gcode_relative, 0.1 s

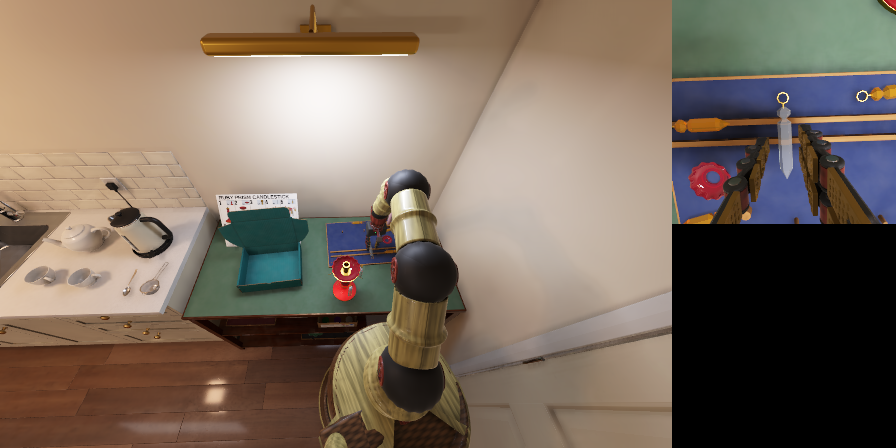R 585 -271 74, 0 1 -100, 30 96 0, 33. Base. Camera 50 159 1080, 58 -24 -78, -38 -93 0

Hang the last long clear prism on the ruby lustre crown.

G91 G1 X0.0 Y-0.1 Z-8.8
